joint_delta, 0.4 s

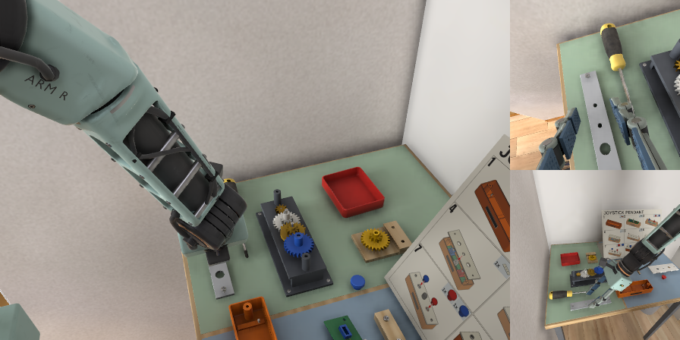R joints -3 31 18 130 70 26 41, 372 282 48, 0 58 -82, 100 1 0, 50. Torso joints 319. Base. Camera 362 -263 652, 14 76 -64, 97 -24 -7

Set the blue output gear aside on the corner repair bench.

R473418450472379582651482
